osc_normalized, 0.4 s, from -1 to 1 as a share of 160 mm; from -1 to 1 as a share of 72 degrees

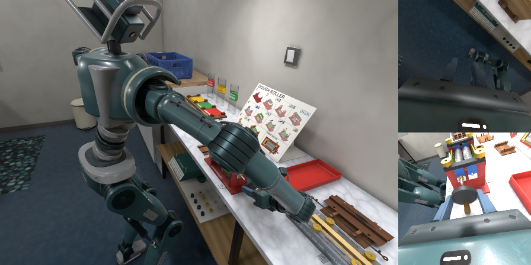R 292 -460 67, 24 88 -42, 97 -26 0, 56. L 272 350 175, 1 0 -100, 13 -99 0, 34. Base. Camera -242 -773 597, 57 67 -48, 77 -63 4

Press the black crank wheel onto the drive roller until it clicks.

[0.019, 0.106, -0.001, 0.005, -0.002, 0.004, 0.16, 0.000, 0.000, 0.000, 0.000, 0.000, 0.000, 0.38, 0.000, 0.000, 0.000]
